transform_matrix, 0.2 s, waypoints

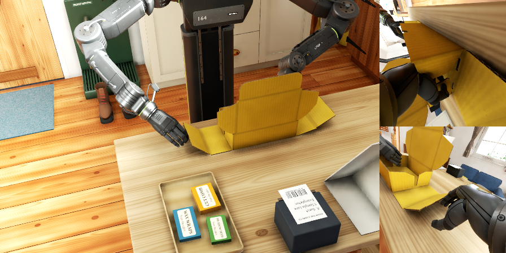R 548 -237 35, -4 46 -89, 86 47 20, 43, tips 13 11 105, 15 65 105, 4 68 105, -11 68 102, -23 70 91. L 569 109 22, 75 20 -63, -11 98 19, 0, tips 13 -31 91, 16 -43 92, 5 -39 51, -9 -35 46, -18 -35 43. Base. Camera 1597 -349 896, -78 11 -62, 19 98 -7
right matrix: -0.504 0.863 -0.042 0.548 0.759 0.465 0.456 -0.237 0.413 0.198 -0.889 0.035; gripper: 0.043; thumb: 0.013 0.011 0.105; index: 0.015 0.065 0.105; middle: 0.004 0.068 0.105; ring: -0.011 0.068 0.102; little: -0.023 0.070 0.091
left matrix: -0.649 -0.107 0.753 0.569 0.073 0.977 0.202 0.109 -0.757 0.185 -0.626 0.022; gripper: 0.000; thumb: 0.013 -0.031 0.091; index: 0.016 -0.043 0.092; middle: 0.005 -0.039 0.051; ring: -0.009 -0.035 0.046; little: -0.018 -0.035 0.043
base: 0.000 0.000 0.000

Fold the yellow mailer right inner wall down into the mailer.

right matrix: -0.530 0.848 -0.030 0.545 0.730 0.473 0.493 -0.206 0.432 0.240 -0.869 0.057; gripper: 0.044; index: 0.017 0.068 0.105
left matrix: -0.650 -0.108 0.752 0.568 0.073 0.976 0.203 0.109 -0.756 0.187 -0.627 0.016; thumb: 0.017 -0.047 0.080; index: 0.020 -0.027 0.079; middle: 0.005 -0.038 0.052; ring: -0.009 -0.035 0.047
base: 0.000 0.000 0.001
